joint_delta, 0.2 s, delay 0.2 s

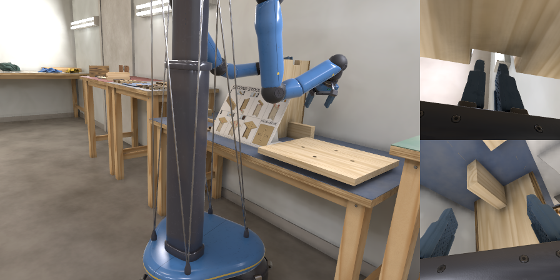R joints 35 2 116 33 -111 -69, 440 -330 909, 34 38 -86, -75 66 0, 94. L joints -13 34 61 105 -90 -84, 568 -115 1112, -24 -94 25, 97 -25 0, 17. Torso joints 678. Base. Camera -1008 -762 1089, 78 57 -26, 60 -80 4

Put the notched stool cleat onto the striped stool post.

R500500501500500500500 L612429632414463643553 B500500500
